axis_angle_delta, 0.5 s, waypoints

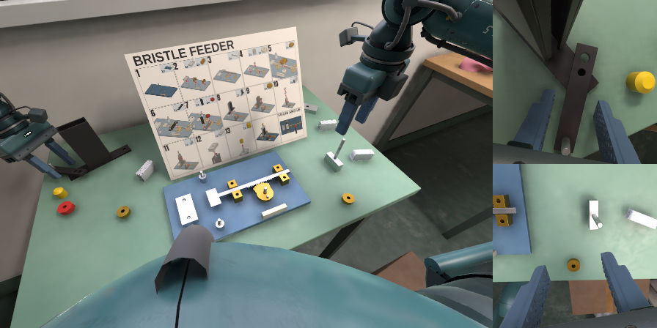R 398 -299 982, 0 -1 -100, 39 -92 1, 52. L 554 384 824, -20 -29 -94, -92 39 7, 40. Base. Head -12 50. Camera 104 -16 1260, 63 -13 -77, -21 -98 0

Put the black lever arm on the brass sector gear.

right position: 0.0 0.0 0.0
left position: 0.0 0.1 -0.3; rotation: 0.70 -0.61 0.37 0.2; gripper: 0.0
base: 0.0 0.0 0.0
